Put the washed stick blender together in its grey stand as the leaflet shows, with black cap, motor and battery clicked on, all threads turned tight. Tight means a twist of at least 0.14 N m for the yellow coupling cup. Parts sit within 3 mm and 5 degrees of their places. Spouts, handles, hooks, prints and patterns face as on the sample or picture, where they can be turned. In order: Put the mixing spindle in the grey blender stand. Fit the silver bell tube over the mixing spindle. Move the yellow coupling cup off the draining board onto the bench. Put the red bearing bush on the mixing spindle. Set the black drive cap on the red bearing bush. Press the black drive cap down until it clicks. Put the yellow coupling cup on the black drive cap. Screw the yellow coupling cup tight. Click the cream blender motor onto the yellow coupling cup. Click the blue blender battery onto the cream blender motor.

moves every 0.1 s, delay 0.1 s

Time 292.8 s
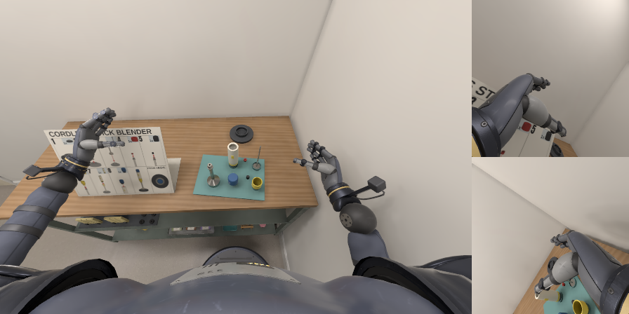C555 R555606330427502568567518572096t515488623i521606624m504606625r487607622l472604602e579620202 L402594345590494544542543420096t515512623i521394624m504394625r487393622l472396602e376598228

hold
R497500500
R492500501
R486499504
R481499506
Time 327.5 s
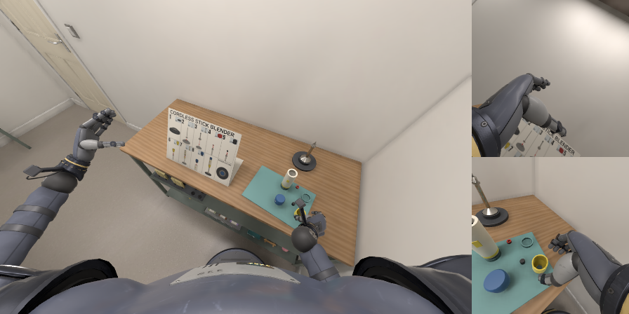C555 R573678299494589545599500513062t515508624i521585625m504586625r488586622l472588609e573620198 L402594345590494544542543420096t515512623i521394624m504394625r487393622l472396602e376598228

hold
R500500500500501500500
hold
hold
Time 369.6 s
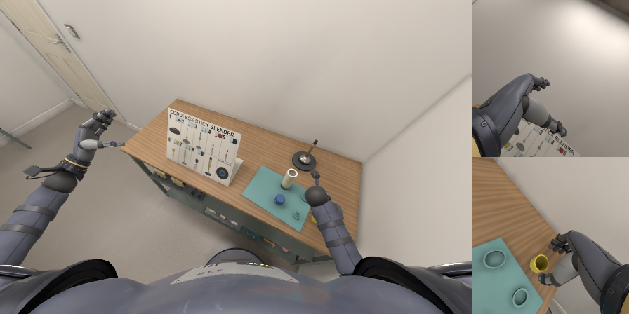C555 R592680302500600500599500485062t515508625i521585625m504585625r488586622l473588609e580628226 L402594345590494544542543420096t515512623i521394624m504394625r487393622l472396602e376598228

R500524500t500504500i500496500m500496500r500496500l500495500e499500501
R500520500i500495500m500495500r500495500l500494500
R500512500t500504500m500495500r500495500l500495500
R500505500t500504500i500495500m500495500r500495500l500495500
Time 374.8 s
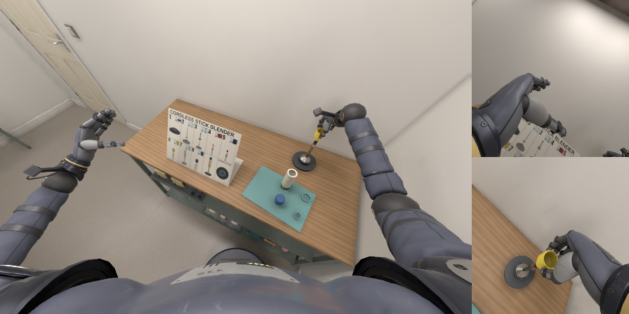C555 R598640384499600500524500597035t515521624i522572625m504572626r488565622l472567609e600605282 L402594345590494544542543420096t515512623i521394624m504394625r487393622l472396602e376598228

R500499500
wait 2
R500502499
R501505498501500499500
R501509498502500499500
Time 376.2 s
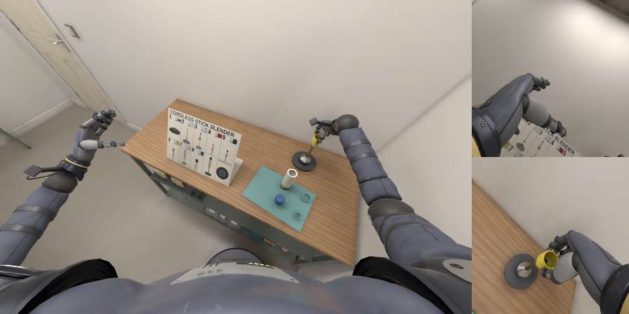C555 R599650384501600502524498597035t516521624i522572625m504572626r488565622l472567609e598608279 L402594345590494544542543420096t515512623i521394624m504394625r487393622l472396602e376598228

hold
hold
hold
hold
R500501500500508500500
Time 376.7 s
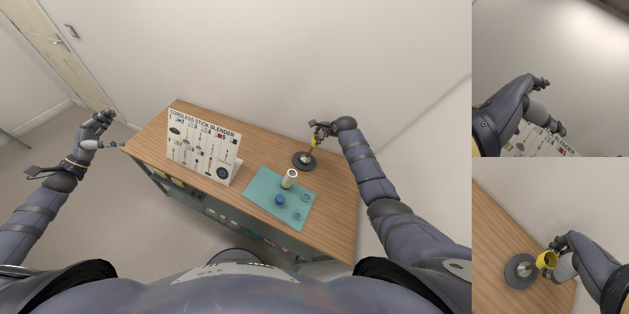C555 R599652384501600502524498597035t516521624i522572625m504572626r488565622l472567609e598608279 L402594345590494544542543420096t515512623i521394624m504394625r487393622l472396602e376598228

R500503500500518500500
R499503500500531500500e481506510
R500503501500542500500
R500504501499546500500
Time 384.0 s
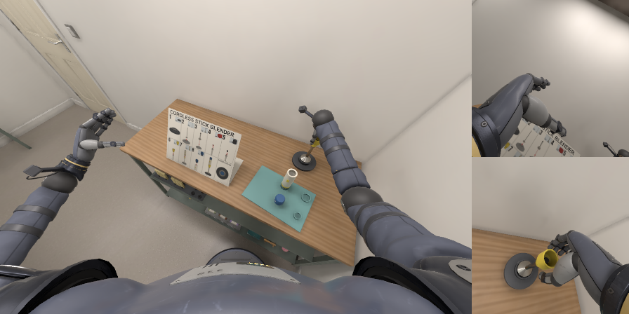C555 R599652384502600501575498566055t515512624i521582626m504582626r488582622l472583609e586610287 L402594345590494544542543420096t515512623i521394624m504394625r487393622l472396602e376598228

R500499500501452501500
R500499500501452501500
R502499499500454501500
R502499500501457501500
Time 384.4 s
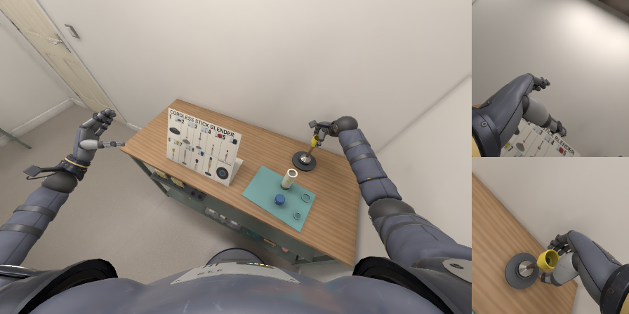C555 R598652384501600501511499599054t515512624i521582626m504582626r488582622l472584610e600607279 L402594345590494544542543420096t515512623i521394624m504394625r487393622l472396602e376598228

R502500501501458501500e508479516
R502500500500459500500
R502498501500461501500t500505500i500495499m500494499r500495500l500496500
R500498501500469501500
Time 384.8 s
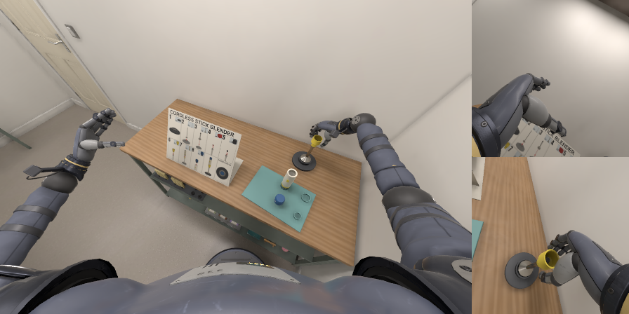C555 R599652383500600501449499586054t515512624i521582626m504582626r488582622l472584610e604598285 L402594345590494544542543420096t515512623i521394624m504394625r487393622l472396602e376598228

R500499500501479500500t500505500i500495500m500495500r500495500l500496500
R500500499500489500500t500504500i500496500m500496500r500495500l500496500
Rt500504500i500496500m500495500r500495500l500496500
Rt500504500i500495500m500495500r500495500l500496500
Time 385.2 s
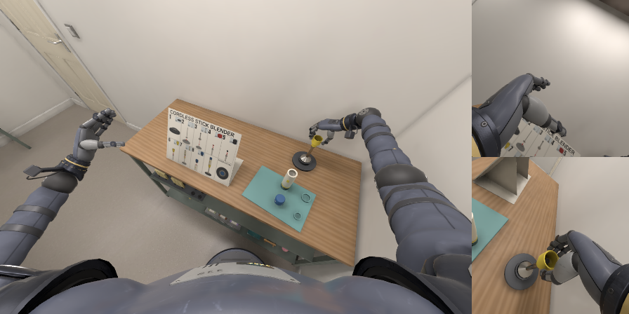C555 R599652383498600502423498564042t515518624i521575625m504575625r488575622l472578610e599591296 L402594345590494544542543420096t515512623i521394624m504394625r487393622l472396602e376598228

Rt500499500m500501500r500495500l500496500
Rt500502500i500501500m500499500l500494500
R500501500500502500500t501516497i500494499m500496499
R500502500500509500500t502529493i500488497m500492498
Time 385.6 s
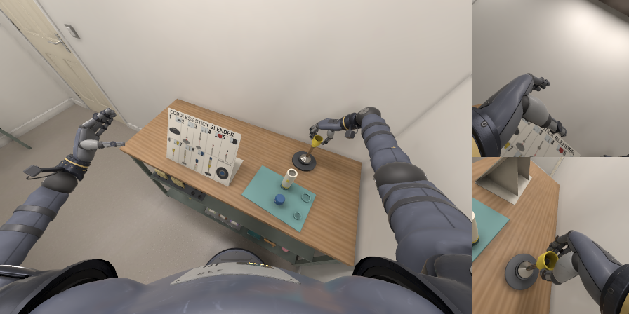C555 R599652383498600501423498564040t515518625i521573625m504574625r488569622l472573610e598590296 L402594345590494544542543420096t515512623i521394624m504394625r487393622l472396602e376598228

R501503500500518500500t502524493
R500503499500529500500t502524493i499486497m501491497
R500503499500538500500t502528491i499484496m501489497e511524467
R500503500500541500500t502531489i499482495m501488496
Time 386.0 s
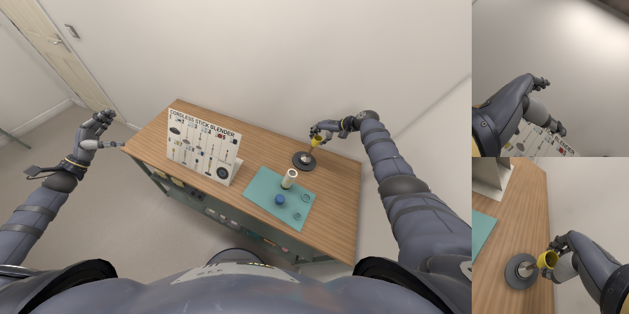C555 R599652384499600502443498582036t516523624i522573625m504574625r488568622l472570610e603597288 L402594345590494544542543420096t515512623i521394624m504394625r487393622l472396602e376598229

R500503501500541500500
R499504501500542500500m501487496
R499504501499544500500
R500504500499546500500
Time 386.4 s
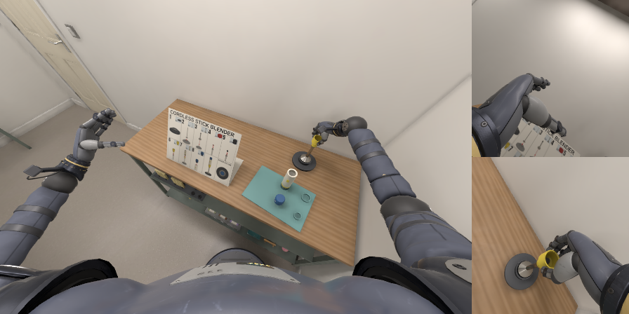C555 R599652384500600502501498600035t515523624i522573625m504574625r488568622l472570610e603604279 L402594345590494544542543420096t515512623i521394624m504394625r487393622l472396602e376598229

R500504501500548500500
R500504501499549499500
R501504501499549499500
R501504500499549500500
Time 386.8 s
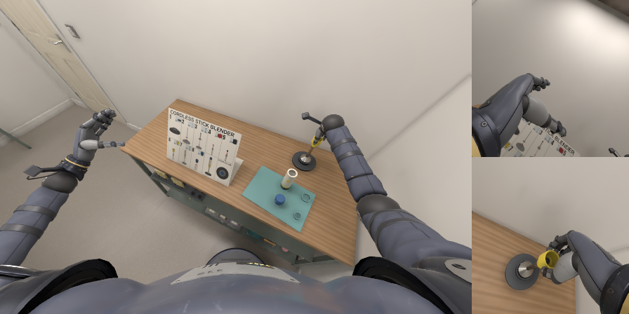C555 R599652385501600502566498575035t515523624i522573625m504574625r488568622l472570610e591609284 L402594345590494544542543420096t515512623i521394624m504394625r487393622l472396602e376598229

R500504500499549500500
R500504500499544500500
R500504500499533499500
R500504499499521499500t504530490i498482495
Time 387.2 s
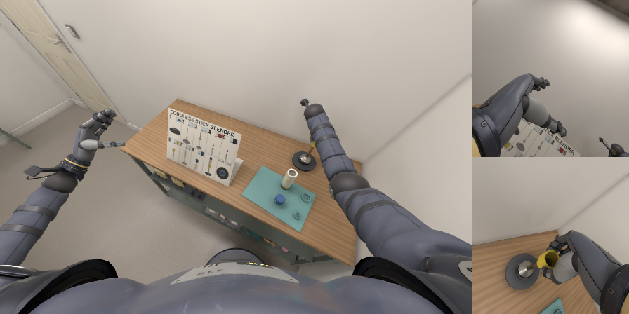C555 R599652385501600501599498515035t515523624i522573625m504574625r488568622l472570610e575603299 L402594345590494544542543420096t515512623i521394624m504394625r487393622l472396602e376598228

hold
hold
R500504498499501501500
hold
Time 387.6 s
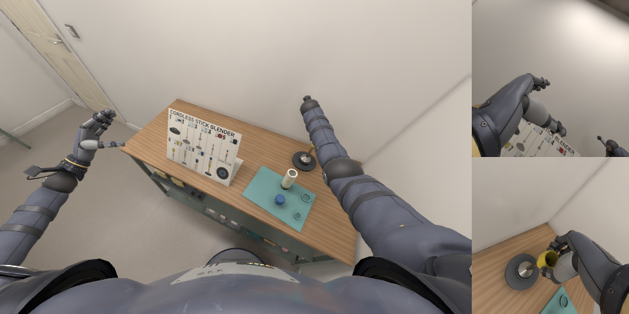C555 R599652385503600501600497497035t517523624i521573625m504574625r488568622l472570610e571598305 L402594345590494544542543420096t515512623i521394624m504394625r487393622l472396602e376598228

R500504499
R500503499t501519495i499489498m500492498
R500501499t500503500i500498500m500499500
R500499499t500499500i500501500m500501500r500501500l500501500
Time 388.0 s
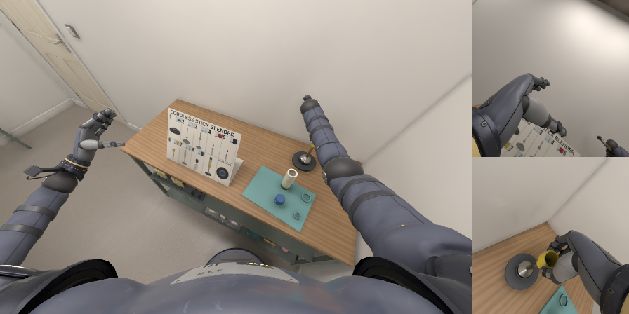C555 R599652385502600500600498496036t517523624i521573625m504574625r488568622l472570610e571597305 L402594345590494544542543420096t515512623i521394624m504394625r487393622l472396602e376598228

Rt500498500i500502500m500503500r500503500l500503500
R500500500500497500500t500498500i500503500m500504500r500505500l500505500
R500500500500489500500t500493500i500506500m500506500r500509500l500509500
R500500499500479500500t499491500i500508500r500511500l500511500
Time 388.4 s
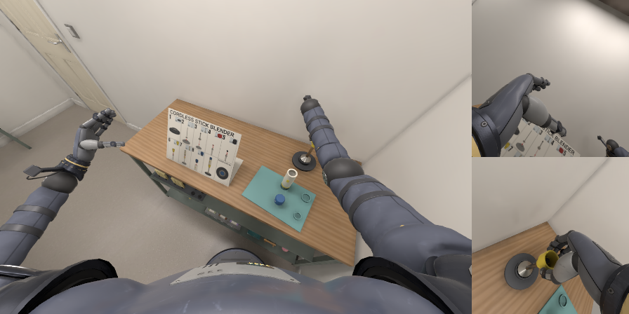C555 R599652384502600500600498498041t517520624i521576625m504577625r488571622l472573610e571598304 L402594345590494544542543420096t515512623i521394624m504394625r487393622l472396602e376598228

R500500499500466500500t499494500i500505500m500502500r500508500e527526469
R500500498500456500500i500501500
R500500498500452501500
R500499499500451501500t499500500
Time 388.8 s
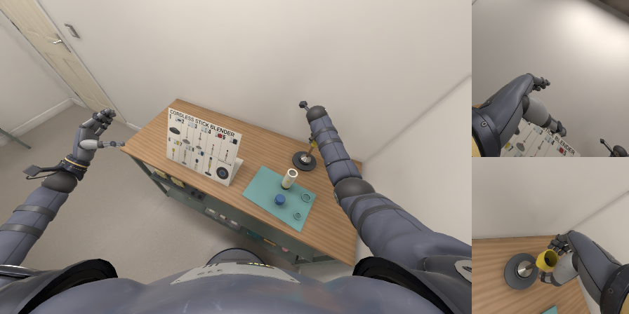C555 R599652384502600500590498544055t516512624i521582625m504581625r488582622l472584610e582608292 L402594345590494544542543420096t515512623i521394624m504394625r487393622l472396602e376598228

R500499500501452500500e538498473
R500500500501452500500
R500500499500453501500
R501500499500455501500
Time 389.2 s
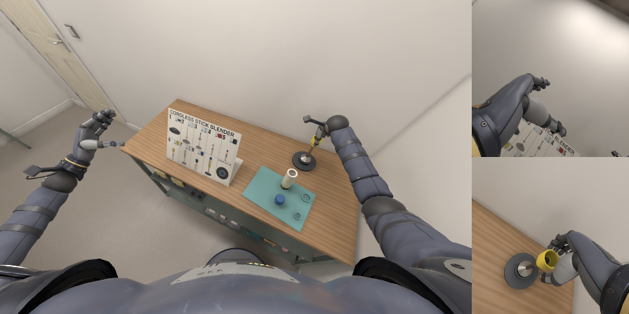C555 R599652384502600501536498593054t515512624i521582625m504581625r488582622l472584610e597608280 L402594345590494544542543420096t515512623i521394624m504394625r487393622l472396602e376598228

R502499500501458501500
R502499500500459501500
R502499501500460501500
R502499501500461501500
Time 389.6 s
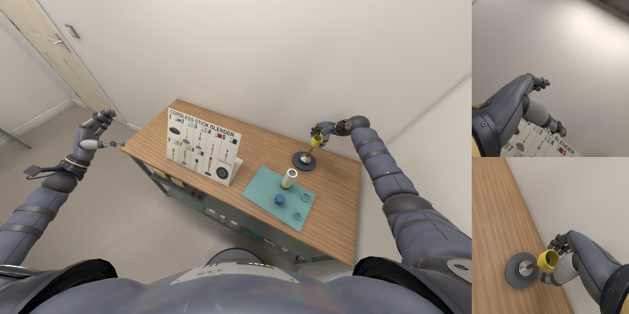C555 R599652383501600501472499596054t515512624i521582625m504581625r488582622l472584610e604601281 L402594345590494544542543420096t515512623i521394624m504394625r487393622l472396602e376598228

R501499501500464501500t500505500i500495500m500495500r500495500l501496500
R500499501501472501500
R500499500501482500500t500505500i500495500m500495500r500495500
R500500499500492499500t500504500i500495500m500495500r500495500l500497500
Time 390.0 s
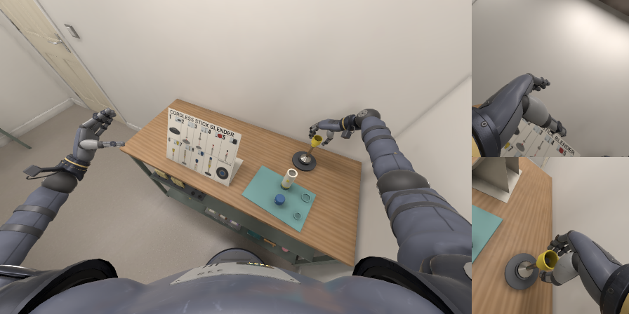C555 R599652383498600501428498569047t515515624i521578625m504577625r488578622l473580610e600592293 L402594345590494544542543420096t515512623i521394624m504394625r487393622l472396602e376598228

Rt500504500i500495500m500495500r500495500l500497500
R501500499500500500500t500504500i500495500m500495500r500495500l500497500
Rt500499500i500495500m500501500r500495500l500497500
Rt500505499i500498499m500498499r500495500l500493500
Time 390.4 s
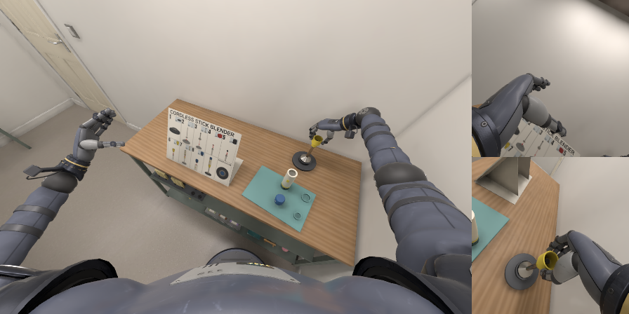C555 R599652383499600502423498564039t515518625i521573625m504573626r488572622l473577610e599591296 L402594345590494544542543420096t515512623i521394624m504394625r487393622l472396602e376598228

R500501500500504500500t501519496i499492498m501495498l500493500
R500502500500511500500t502527493i499488497m501492498
R500503499500521500500
R500503499500532500500t503525494i499485497m500490498r500499500l500499500
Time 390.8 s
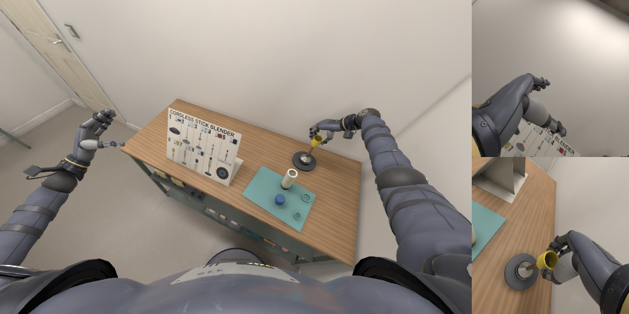C555 R599652383499600502428498570037t515521624i521572625m504573625r488568622l473570610e600593293 L402594345590494544542543420096t515512623i521394624m504394625r487393622l472396602e376598228

R500502500500539500500t503528492i499483496m500489497
R500503500500541500500t504531490i499481495m500488496
R499503500500541500500t504532489i499480494m501487496e498516483
R499504500499543500500
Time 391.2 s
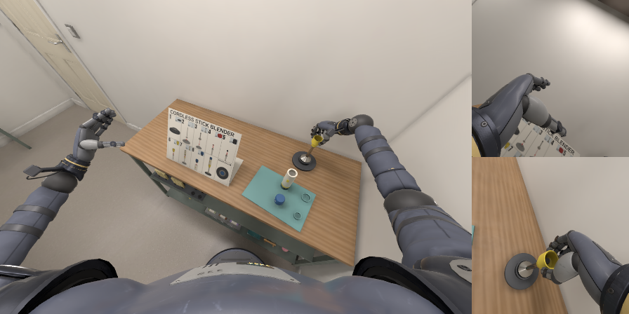C555 R599652384500600502474498597036t515522624i521572625m503573625r488567622l473569610e605600281 L402594345590494544542543420096t515512623i521394624m504394625r487393622l472396602e376598229

R499504501499545500500
R500504501500546500500
R500504500500548500500
R500504500499549500500
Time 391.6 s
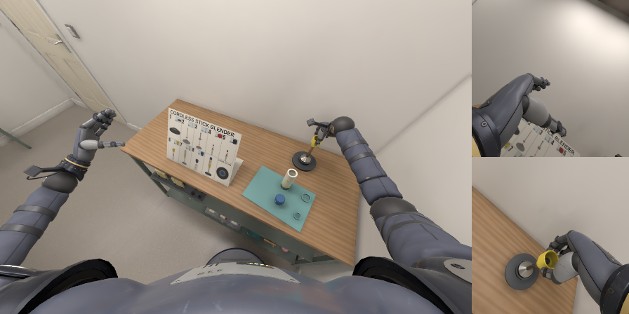C555 R599652384500600502539498592035t515522624i521572625m504573625r488567622l473569610e598607280 L402594345590494544542543420096t515512623i521394624m504394625r487393622l472396602e376598229

R500504501499549499500
R500504501499549499500
R501504500498549500500
R500504499498541500500
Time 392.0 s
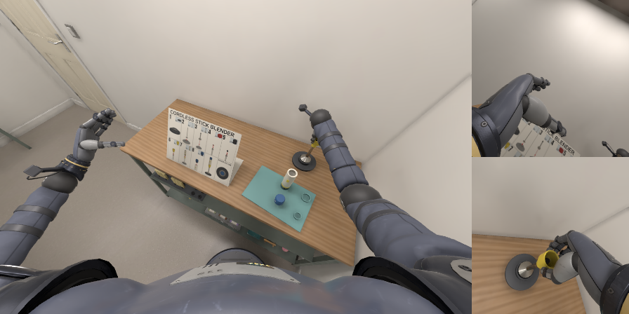C555 R599653385502600502591498542035t516522624i521572625m504573625r488567622l473569610e582608292 L402594345590494544542543420096t515512623i521394624m504394625r487393622l472396602e376598229

R499504499499529500500
R500503498499517500500
R500503498499507500500
hold
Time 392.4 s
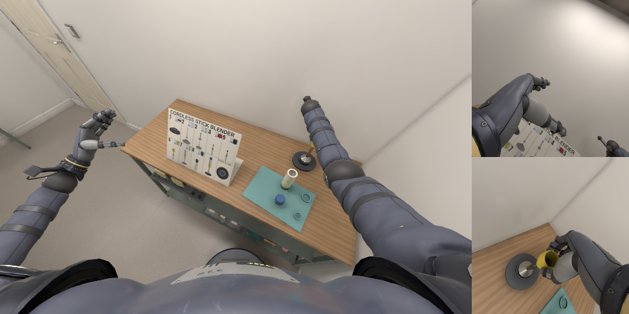C555 R599652385502600500600498497035t516522624i521572625m504573625r488567622l473569610e572598304 L402594345590494544542543420096t515512623i521394624m504394625r487393622l472396602e376598228

hold
Rt502530490i499481495m501488497
R500501499t501515497i500491499m500494499
R500499499t500499500i500501500m499500500
Rt500498500i500501500m500501500r500502500l500502500
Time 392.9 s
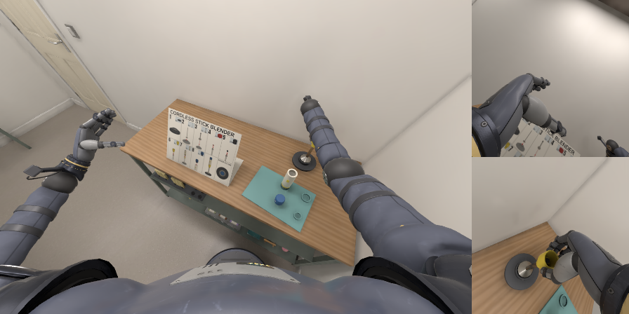C555 R599652384502600500600498496037t516522624i521573626m503574626r488567622l473569610e571597304 L402594345590494544542543420096t515512623i521394624m504394625r487393622l472396602e376598228

R500500500500499500500t500498500i500502500m500503500r500504500l500504500
R499500500500492500500t500497500i500503500m501504500r500505500l500505500
R499500499500483500500t500491500i500509500m500508500r500513500l500513500
R500500499500469500500t500492500m500505500r500512500e526524472
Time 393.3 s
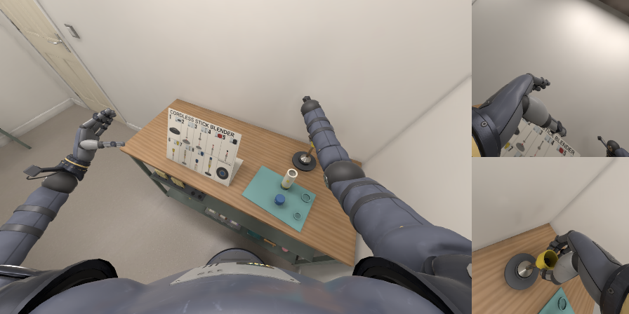C555 R599652384502600500600498505044t516518624i521577626m504578626r488571622l472574610e572599303 L402594345590494544542543420096t515512623i521394624m504394625r487393622l472396602e376598228

R501500499500458500500t500496500i500504500
R500500498500453500500i500499500
R500499499500452501500m501500500
R500499499500451501500
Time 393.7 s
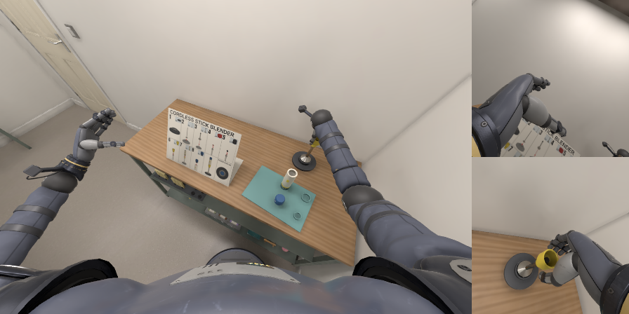C555 R599652384502600501578498563055t515512624i521582626m503582626r488582622l472584610e584609289 L402594345590494544542543420096t515512623i521394624m504394625r487393622l472396602e376598228

R500500499501451500500e538493477
R500500499501453500500
R501499499500454501500
R502499500500457501500
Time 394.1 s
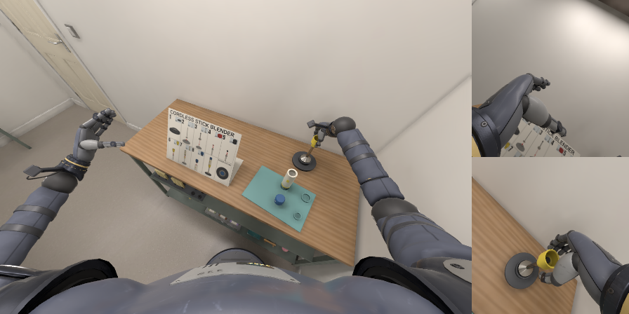C555 R598653383502600501516499599054t515512624i521581626m504582626r488582622l472584610e600607279 L402594345590494544542543420096t515512623i521394624m504394625r487393622l472396602e376598228

R502499501501459501500
R502499501500460501500
R502499500500460501500
R501499501500462501500t500505500i500495500m500494500r500495500l500497500
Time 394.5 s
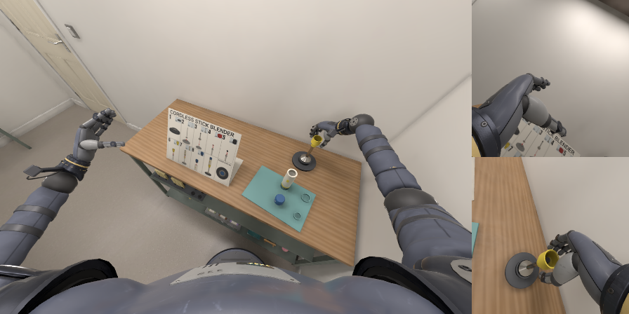C555 R599652383500600501455499589054t515512624i521581626m504582626r488582622l472584610e605599283 L402594345590494544542543420096t515512623i521394624m504394625r487393622l472396602e376598228

R501499501501470500500
R500499500501479500500t499505500i500495500m500494500r500495500l500497499
R500500499500489500500t499504500i500494500m500494500r500495500l500497499
Rt500504500i500494500m500494500r500495500l500496500
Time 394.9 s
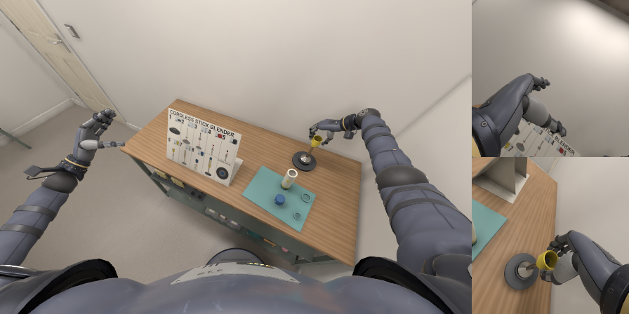C555 R599652383498600502424498565043t515517624i521575626m504575626r488577622l473580609e600591294 L402594345590494544542543420096t515512623i521394624m504394625r487393622l472396602e376598228

Rt500504500i500494500m500494499r500495500l500494500
Rt500501499i500498499m500499499r500492500l500491500
Rt501516497i499493498m500496498l500492500
R500500500500502500500t503529492i499487496m500493497
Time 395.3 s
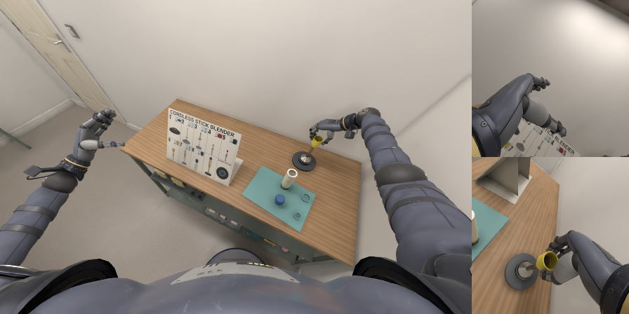C555 R599652383499600502423498564039t515518624i521571625m504572625r488568622l472571609e599590296 L402594345590494544542543420096t515512623i521394624m504394625r487393622l472396602e376598228

R500501500500509500500t503536489i499482495m500490497
R500502500500518500500t503533490i499481495m500489497
R500502499500528500500t503533489i499479494m500487496r500499500l500499500
R500503499500536500500
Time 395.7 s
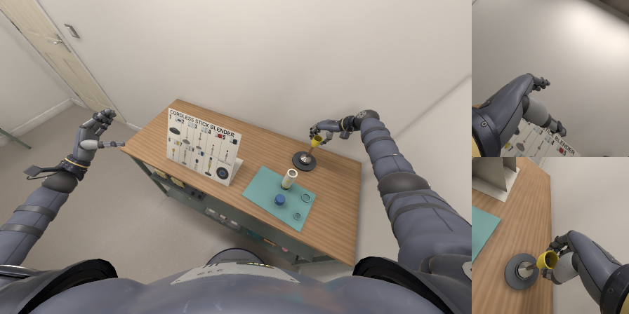C555 R599652384499600502437498578036t514522624i521572625m504573625r488566622l472568609e601594291 L402594345590494544542543420096t515512623i521394624m504394625r487393622l472396602e376598228

R500503500500540500500
R500503500500540500500
R499504500500541500500e494516488
R499504501500544500500e483519496
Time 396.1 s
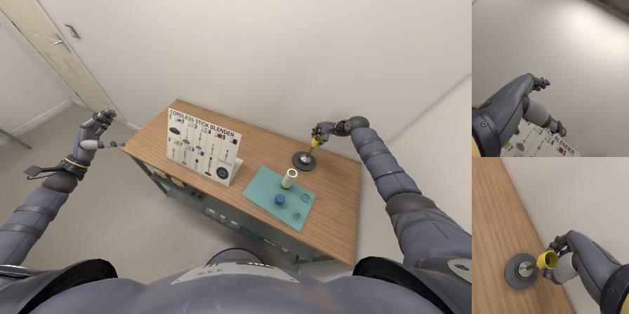C555 R599653384500600502491498600036t514522624i521572625m503573625r488565622l472567609e606601280 L402594345590494544542543420096t515512623i521394624m504394625r487393622l472396602e376598229

R500504501499546500500
R500504500499548500500
R500504500499549499500
R501504501499549499500
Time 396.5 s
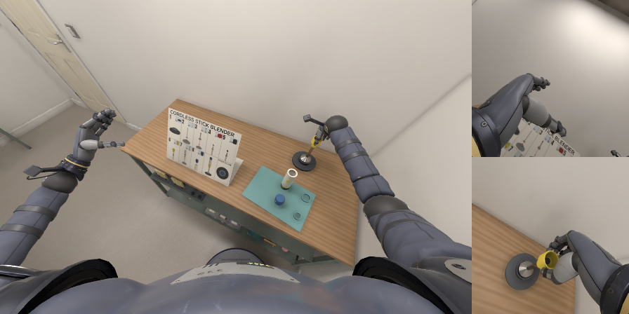C555 R599653384500600502557498582036t514522624i521572625m503573625r488565622l472567609e596608282 L402594345590494544542543420096t515512623i521394624m504394625r487393622l472396602e376598229

R501504501499549499500
R500504500499549500500
R500504499499545500500
R500504499499534499500
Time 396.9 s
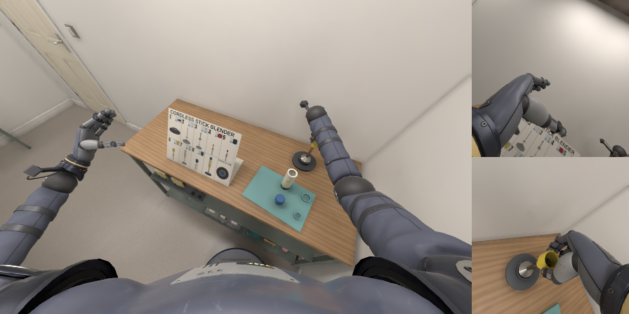C555 R599653385501600502597499523036t514522624i521572625m503573625r488565622l472567609e580606295 L402594345590494544542543420096t515512623i521394624m504394625r487393622l472396602e376598228

R500504499498522499500
R500504498498510500500
R500503498499503500500
hold
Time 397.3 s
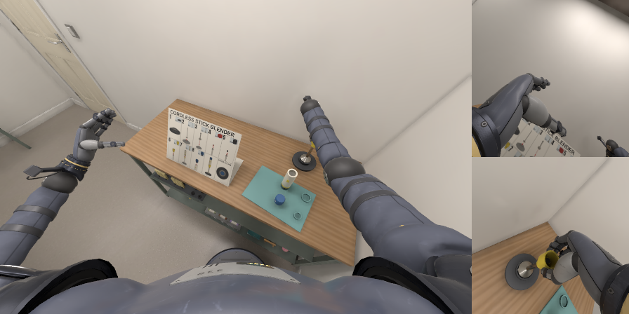C555 R599653385502600500600498496036t514522624i521572625m503573625r488565622l472567609e572597305 L402594345590494544542543420096t515512623i521394624m504394625r487393622l472396602e376598228

hold
R500501499t502522494i500486497m501491498
R499499499t500505499i500497499m500498499
Rt500499500i500501500m500501500r500501500l500501500
R500500500500499500500t500498500i500502500m500502500r500503500l500503500
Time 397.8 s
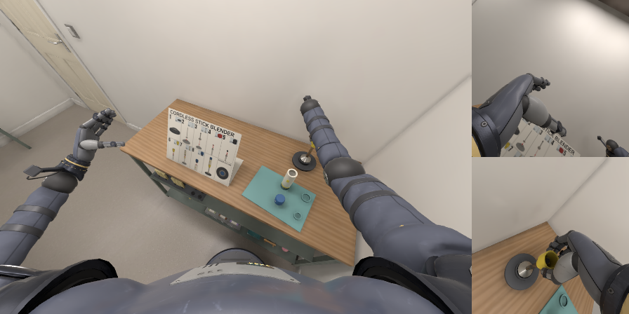C555 R599652384502600500600498496037t514521624i521572625m504573626r488565622l472567609e571597304 L402594345590494544542543420096t515512623i521394624m504394625r487393622l472396602e376598228

R500499499500492500500t500497500i500503500m500503500r500504500l500504500
R500500499500482500500t500494500i500505500m500505500r500507500l500507500
R500500499500469500500t500492500i500509500m500507500r500513500l501511500e527523472
R500500499500458501500t501495500i500506500m500504500r500512500
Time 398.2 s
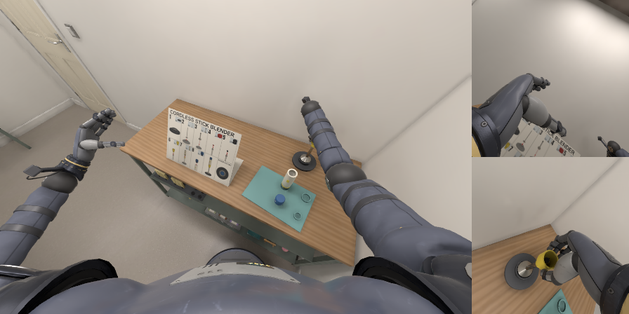C555 R599652384502600500600498509045t514517624i521577625m504577626r488570622l472572609e574601300 L402594345590494544542543420096t515512623i521394624m504394625r487393622l472396602e376598228

R500500498500453501500i500502500l500507500
R500500498500452500500l499504500
R500500499500452500500
R500500500500452500500l500501500
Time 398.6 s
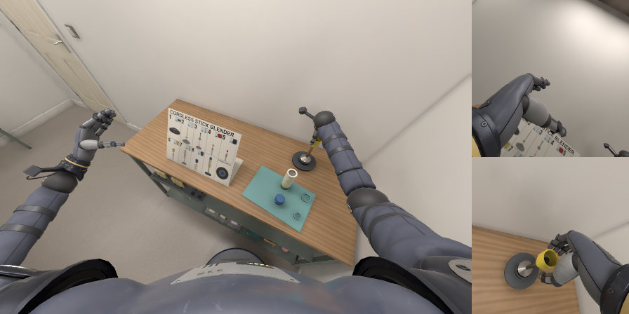C555 R599652384502600501572498570055t515512624i521582625m504581626r488582622l472583609e589609286 L402594345590494544542543420096t515512623i521394624m504394625r487393622l472396602e376598228

R501499500501452501500
R501499499501454501500
R502500499500457501500
R502500500500459501500e514480509
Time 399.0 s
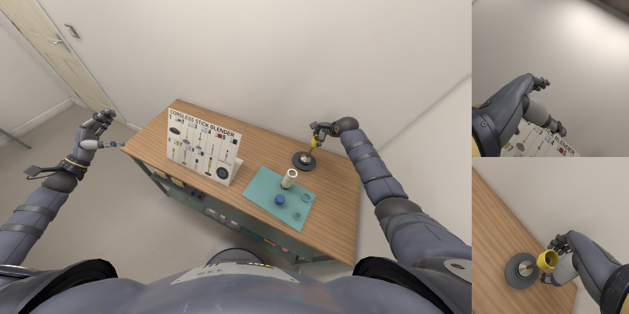C555 R599653383501600501508498600055t515512624i521582625m504581626r488582622l472584609e603605279 L402594345590494544542543420096t515512623i521394624m504394625r487393622l472396602e376598228

R502499501501460501500
R502499501500460501500
R500499501500462501500t500506501i500495500m500495500r500495500l500495500
R500498500501469500500
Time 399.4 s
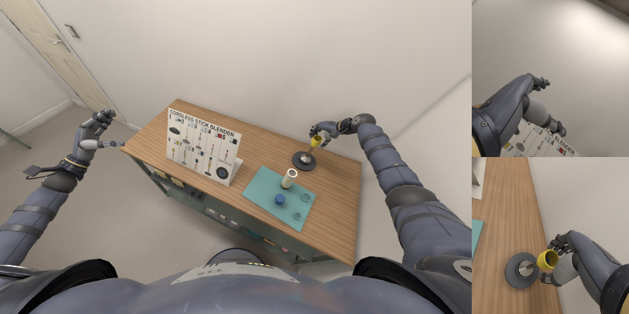C555 R599653383500600501449499586055t515512624i521582625m504581626r488582622l472584609e604597286 L402594345590494544542543420096t515512623i521394624m504394625r487393622l472396602e376598228

R500499500501479500500t500505500i500495500m500494500r500495500l500496500
R501499500500489500500t500505500i500495500m500494500r500495500l500496500
Ri500495500m500494500r500495500l500496500
Rt500504500i500495500m500497500r500494500l500496500
